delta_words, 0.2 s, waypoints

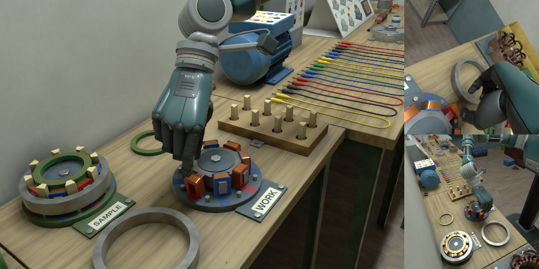R -36 320 456, -10 99 2, -25 0 -97, 16, tips 15 25 124, 15 69 126, 6 44 70, -9 40 63, -21 39 56. Base. Camera 418, -3 51 86, 100 6 0

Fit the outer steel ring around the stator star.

R left 34 down 41 near 26 tipnear 2 cw 9 tipright 5 close 1t500500500i500499500m500500502r500500502l500500502 B500500500
